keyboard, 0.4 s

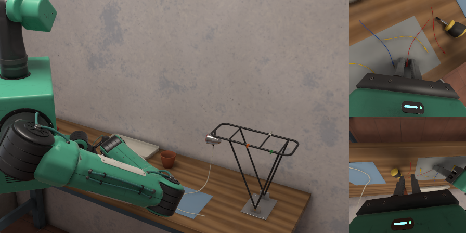R -159 946 1479, 16 87 47, -95 0 32, 18. L -252 1019 1593, 47 87 18, 38 -1 -93, 18. Camera 1796, 1 42 91, 100 -3 0

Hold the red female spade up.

L> x18
